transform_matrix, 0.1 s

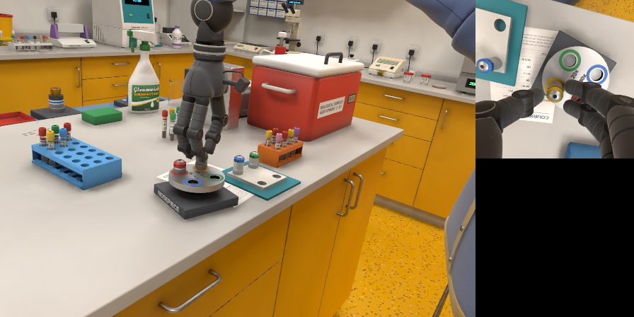R 647 -26 101, -1 0 -100, 8 100 0, 26, tips 0 -26 176, 15 22 177, -15 23 178. Base. Camera 298 658 380, 34 -87 -36, -91 -40 10
matrix: -0.997 0.077 -0.008 0.647 0.077 0.997 -0.003 -0.026 0.008 -0.004 -1.000 0.101; gripper: 0.026; thumb: 0.000 -0.026 0.176; index: 0.015 0.022 0.177; middle: -0.015 0.023 0.178
base: 0.000 0.000 0.000

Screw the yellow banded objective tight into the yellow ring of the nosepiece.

matrix: -0.945 -0.327 -0.007 0.649 -0.327 0.945 -0.005 -0.026 0.009 -0.002 -1.000 0.101; gripper: 0.028; thumb: 0.000 -0.026 0.177; index: 0.015 0.024 0.177; middle: -0.015 0.024 0.178
